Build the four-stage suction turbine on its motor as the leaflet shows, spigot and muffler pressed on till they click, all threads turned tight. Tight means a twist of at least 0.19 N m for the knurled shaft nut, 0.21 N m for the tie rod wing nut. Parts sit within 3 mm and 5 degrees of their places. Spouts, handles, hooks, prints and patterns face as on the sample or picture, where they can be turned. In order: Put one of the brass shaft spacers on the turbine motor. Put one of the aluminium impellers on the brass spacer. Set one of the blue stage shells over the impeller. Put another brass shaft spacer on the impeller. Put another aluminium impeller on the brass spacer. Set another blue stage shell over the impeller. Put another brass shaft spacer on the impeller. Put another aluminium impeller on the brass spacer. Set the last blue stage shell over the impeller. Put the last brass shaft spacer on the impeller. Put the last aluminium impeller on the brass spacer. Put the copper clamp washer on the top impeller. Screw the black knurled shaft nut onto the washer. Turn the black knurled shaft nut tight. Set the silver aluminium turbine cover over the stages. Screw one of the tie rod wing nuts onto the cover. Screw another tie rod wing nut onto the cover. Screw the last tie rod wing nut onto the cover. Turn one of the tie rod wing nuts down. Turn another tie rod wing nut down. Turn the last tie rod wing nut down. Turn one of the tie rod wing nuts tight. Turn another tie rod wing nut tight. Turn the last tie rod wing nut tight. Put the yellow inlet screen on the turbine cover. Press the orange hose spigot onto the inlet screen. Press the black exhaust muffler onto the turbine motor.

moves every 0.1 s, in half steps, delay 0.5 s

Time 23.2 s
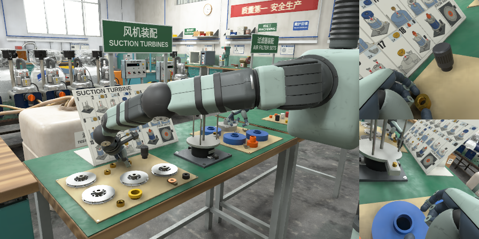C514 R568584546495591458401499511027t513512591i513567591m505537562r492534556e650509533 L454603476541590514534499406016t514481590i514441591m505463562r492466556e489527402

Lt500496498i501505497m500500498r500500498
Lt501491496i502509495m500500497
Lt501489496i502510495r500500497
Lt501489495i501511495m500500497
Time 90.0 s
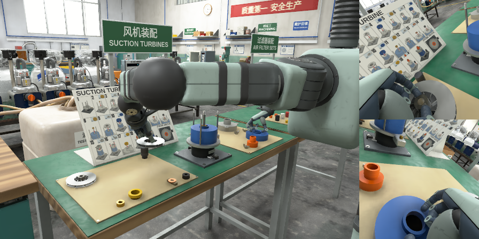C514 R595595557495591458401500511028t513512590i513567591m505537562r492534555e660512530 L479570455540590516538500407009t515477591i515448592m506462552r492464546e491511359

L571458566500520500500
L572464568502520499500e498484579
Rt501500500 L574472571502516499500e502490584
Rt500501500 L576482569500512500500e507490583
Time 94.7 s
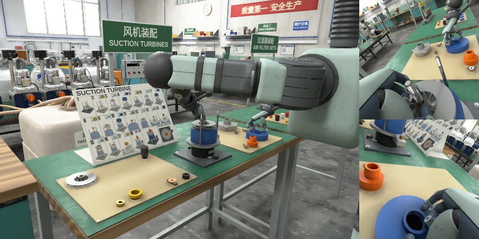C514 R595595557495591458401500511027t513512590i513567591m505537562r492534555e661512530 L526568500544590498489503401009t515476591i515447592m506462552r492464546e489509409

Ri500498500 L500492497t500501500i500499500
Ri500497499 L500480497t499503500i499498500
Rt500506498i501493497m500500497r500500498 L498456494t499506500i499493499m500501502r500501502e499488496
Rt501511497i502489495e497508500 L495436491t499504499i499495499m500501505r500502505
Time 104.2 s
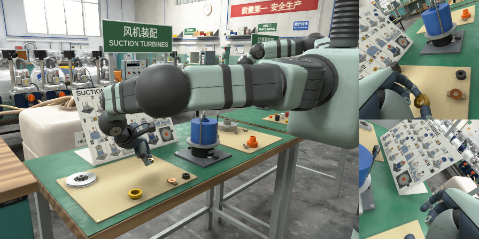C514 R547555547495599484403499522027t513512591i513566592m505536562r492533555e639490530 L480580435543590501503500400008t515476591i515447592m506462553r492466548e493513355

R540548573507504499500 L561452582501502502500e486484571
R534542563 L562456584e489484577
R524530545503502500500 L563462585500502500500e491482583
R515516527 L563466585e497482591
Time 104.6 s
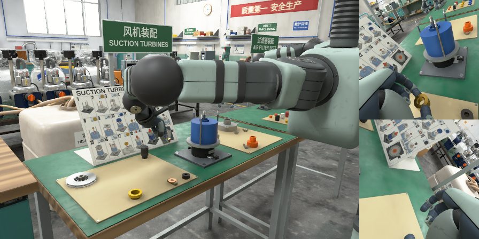C514 R556567565498600495404500528027t513512591i513566592m505536562r492533555e641496532 L492569453543590501503499400008t515476591i515448592m506462552r492465547e490509363

R508506509 L563474585e503486594
L563482585e508488594
L558488579e513494591
L551494567
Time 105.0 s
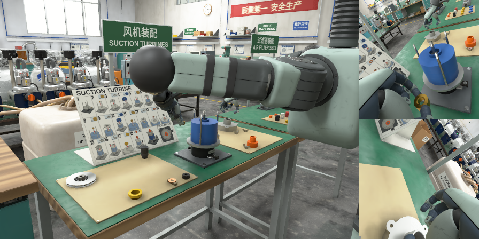C514 R564577581499600500405499531027t513512591i513566592m505536562r492533555e639502533 L505560470542591500501500400008t515476591i515448592m506462552r492465547e487506377

L536498546
L522500526
L508498509
L503498500
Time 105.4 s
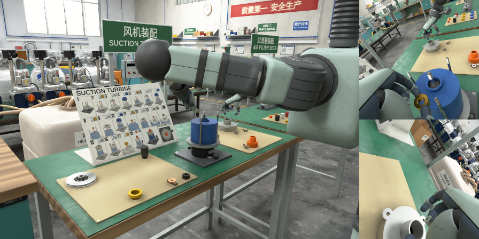C514 R566580585499600501405499531027t513512591i513566592m505536562r492533555e638504533 L518554488543590500500500400008t515476591i515448592m506462552r492465547e487502395

hold
hold
hold
hold
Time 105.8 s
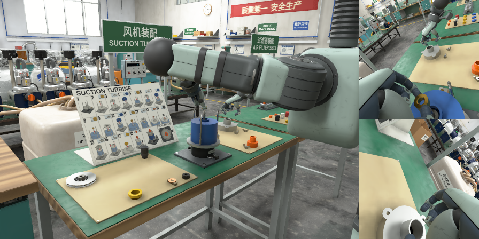C514 R566580585499600501405499531027t513512591i513566592m505536562r492533555e638504533 L526554500543590500500500400008t515476591i515448592m506462552r492465547e490501407

R499498496 L499500496500502500500
R496496495 L498500494
hold
L499498496
R502498496
hold
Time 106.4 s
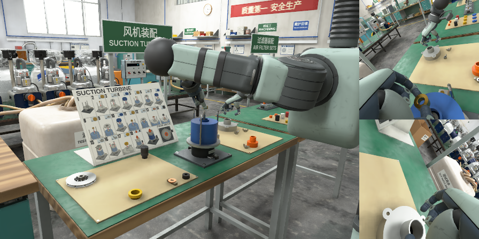C514 R566580585499600501405499531027t513512591i513566592m505536562r492533555e638504533 L526554500543590500501500400008t515476591i515448592m506462552r492465547e490501408

L500500497
R500498497 L499504496
L499506496
L500508497
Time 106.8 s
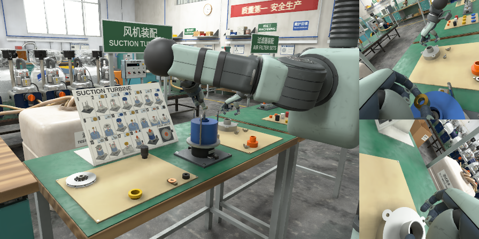C514 R566580585499600501405499531027t513512591i513566592m505536562r492533555e638504533 L525554500543590500500500400008t515476591i515448592m506462552r492465547e490501407

L500510497t500488495r500499500
L500510497
L500508497
hold
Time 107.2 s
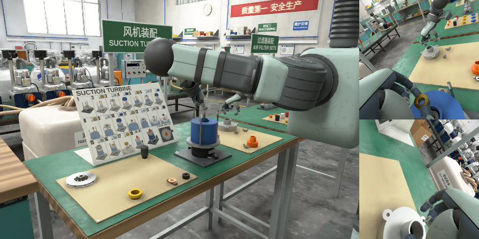C514 R566580584499600501405499531027t513512591i513566592m505536562r492533555e638504533 L525554500543590500500500400008t515476591i515448592m506462552r492465547e490501407

hold
hold
L500506497
L500514497
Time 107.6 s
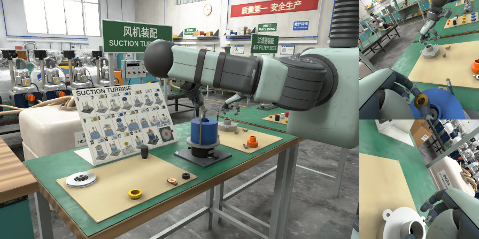C514 R566580584499600501405499531027t513512591i513566592m505536562r492533555e638504533 L525556500543590500500500400008t515476591i515448592m506462552r492464547e490502407

L500526497
L500532497
L500530497
L500520497498500501500
hold
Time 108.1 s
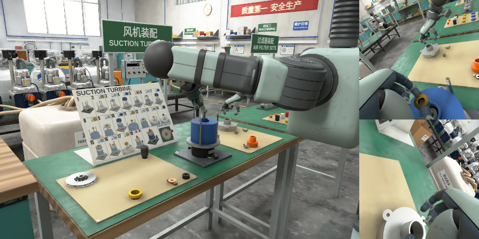C514 R566580584499600501405499531027t513512591i513566592m505536562r492533555e638504533 L525557500543590500500500400008t514476591i515448592m506462552r492464547e490503407

hold
hold
Lt500494498i501507497
L500500497t501500500i500501500
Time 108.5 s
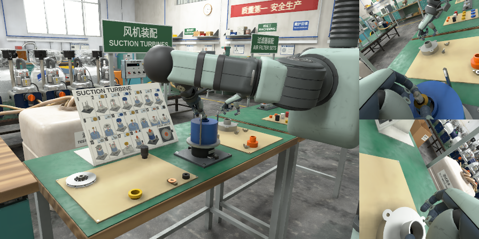C514 R566580584499600501405499531027t513512591i513566592m505536562r492533555e638504533 L525563500543590500500500400008t514476591i515448592m506462552r492464547e489506408

Lt500501500i500499500
hold
L502490496t499502500i500499500
L499476496i500498500
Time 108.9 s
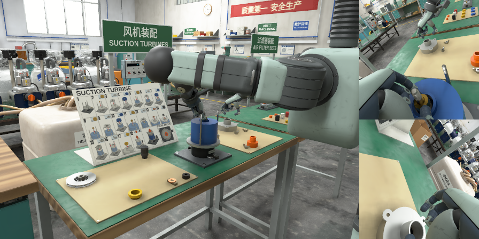C514 R566580584499600501405499531027t513512591i513566592m505536562r492533555e638504533 L525564500542591499500499400008t514476591i515447592m506462552r492464547e490506408

L492456494502498499500t499506500i499495500
L480444485502496499500t499504500i499494500m500501504r500501504
L457448471500492500500t500502500i499496500m500500505r500502505e493480464
L436460457500488500500m500500505r500502506e490490451
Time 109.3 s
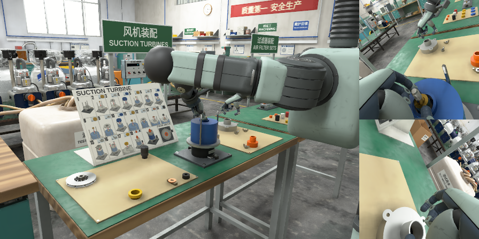C514 R566580584499600501405499531027t513512591i513566592m505536562r492533555e638504533 L525564500542591499500499400010t515477591i515446592m506462552r492464547e490506408

L417478447500480500500m500500505r500501504e489498436
L407492442500474500500m500500504r500501503e491504432
L406506440500468500500m500501504r500500502e492510428
L410512442500464500500e496516436
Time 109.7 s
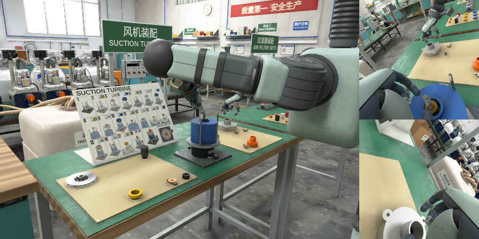C514 R566580584499600501405499531027t513512591i513566592m505536562r492533555e638504533 L523556498543590500502499400017t514482591i514441592m506463554r492464549e489502406

L417520444500464500500
L421524449500462500500
L426530452500462500500
L430532454500462500500
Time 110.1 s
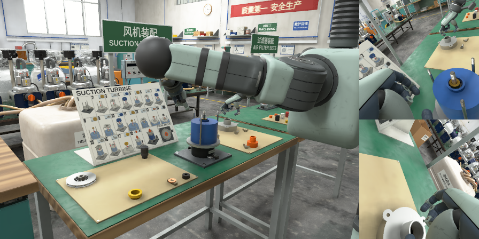C514 R566580584499600501405499531027t513512591i513566592m505536562r492533555e638504533 L505552488542590507517499401017t514481591i514440592m506463560r492466554e487501393

L433532457501462502500
L434532458501460502500
L436534457500460500500
L434536456500462500500
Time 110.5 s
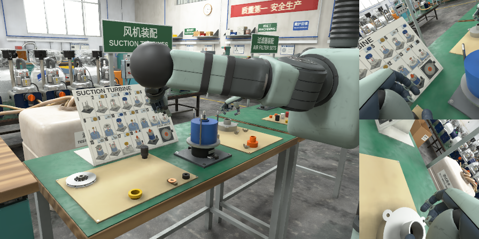C514 R566580584499600501405499531027t513512591i513566592m505536562r492533555e638504533 L487556477539590518543499410016t514481591i514440592m506463562r492466555e487504379

L433536457500462500500
L432536455500462500500
L429538455501462502500
L426540452500462503500e502520490
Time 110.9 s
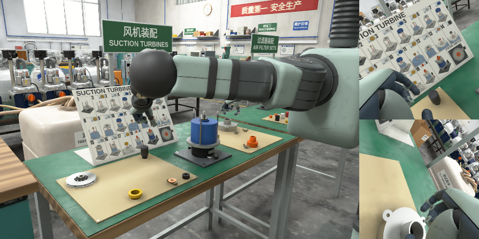C514 R566580584499600501405499531027t513512591i513566592m505536562r492533555e638504533 L473563469532590528566500425016t514481591i514440592m506463562r492466555e488508370

L422542450500464500500e503522497
L418542448500466500500
L417542450500470500500
L419542450501476502500
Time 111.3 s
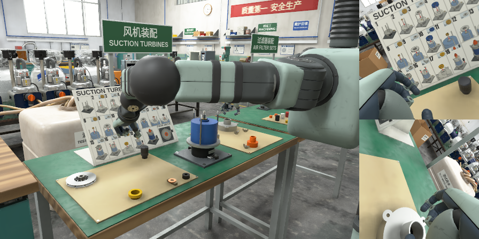C514 R566580584499600501405499531027t513512591i513566592m505536562r492533555e638504533 L458571460524590536584499446016t514481591i514440592m506463562r492466555e489510365

L429538455501484502500
L440532462498490501500
L456522472
L472514482
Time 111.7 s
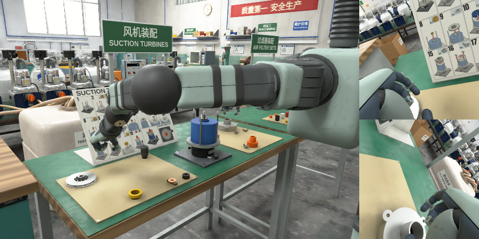C514 R566580584499600501405499531027t513512591i513566592m505536562r492533555e638504533 L441580450514590540595499469017t514481591i514440592m506463562r492466555e490514363

L487506490
hold
hold
hold
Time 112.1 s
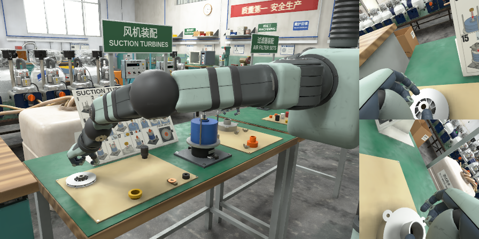C514 R566580584499600501405499531027t513512591i513566592m505536562r492533555e638504533 L426588442509591541598499479017t514481591i514440592m506463562r492466555e489517366

hold
hold
L506496501
L507496502
hold
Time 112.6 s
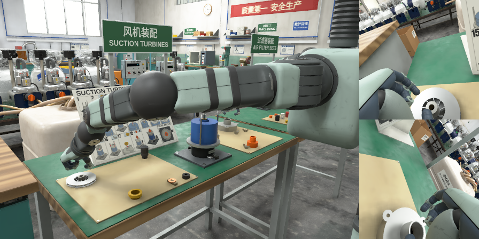C514 R566580584499600501405499531027t513512591i513566592m505536562r492533555e638504533 L423590440509591541598500479017t514481591i514440592m506463562r492466555e488518368

hold
hold
L497508503500498500500
L494520505
L494536508500496500500
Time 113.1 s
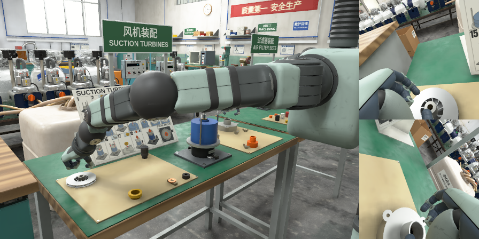C514 R566580584499600501405499531027t513512591i513566592m505536562r492533555e638504533 L424589441509591541598500479017t514481591i514440592m506463562r492466555e489518367

L495544507501494502500
L498540504
L500528500500498500500
L502512499
hold
